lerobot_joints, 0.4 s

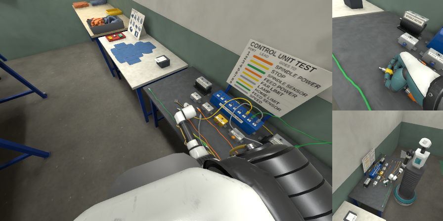R joints 5 5 82 -13 -50 66, 502 -293 0, 29 29 -91, 63 -78 -5, 2, tips 18 35 105, 19 59 107, 6 45 63, -10 42 56, -22 41 51. Torso joints 438. Base. Head -18 55. Camera 60 -26 730, 54 -18 -82, -32 -95 0
{"j1.pos": 4.9, "j2.pos": 4.9, "j3.pos": 82.3, "j4.pos": -12.8, "j5.pos": -49.7, "j6.pos": 65.8, "grip.pos": 2, "thumb_x.pos": 17.5, "thumb_y.pos": 35.0, "thumb_z.pos": 105.1, "index_x.pos": 18.6, "index_y.pos": 58.7, "index_z.pos": 106.8, "middle_x.pos": 6.5, "middle_y.pos": 44.6, "middle_z.pos": 63.1, "ring_x.pos": -10.0, "ring_y.pos": 41.5, "ring_z.pos": 56.5, "little_x.pos": -21.7, "little_y.pos": 41.3, "little_z.pos": 51.3, "t1.pos": 438.2, "forward.pos": 0.0, "left.pos": 0.0, "turn_left.pos": 0.0, "pan.pos": -18.5, "tilt.pos": 55.0}

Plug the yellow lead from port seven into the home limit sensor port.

{"j1.pos": 4.8, "j2.pos": 5.1, "j3.pos": 85.1, "j4.pos": -12.0, "j5.pos": -52.3, "j6.pos": 65.0, "grip.pos": 0, "thumb_x.pos": 19.5, "thumb_y.pos": 43.9, "thumb_z.pos": 101.2, "index_x.pos": 20.5, "index_y.pos": 48.8, "index_z.pos": 102.0, "middle_x.pos": 6.5, "middle_y.pos": 45.4, "middle_z.pos": 61.3, "ring_x.pos": -10.2, "ring_y.pos": 43.3, "ring_z.pos": 55.1, "little_x.pos": -21.5, "little_y.pos": 41.8, "little_z.pos": 50.2, "t1.pos": 438.2, "forward.pos": 0.0, "left.pos": 0.0, "turn_left.pos": 0.0, "pan.pos": -18.6, "tilt.pos": 55.0}
